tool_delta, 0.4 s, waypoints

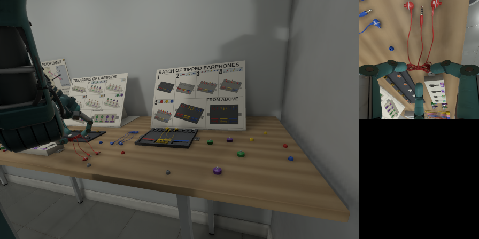R -417 199 547, -13 97 22, -90 -3 -43, 50, tips 0 -37 143, 30 17 138, -24 14 136. Base. Camera 255, -3 30 95, 100 10 0

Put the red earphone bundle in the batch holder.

R503493457495486501485t500505498i495496498m501500499 B500500500
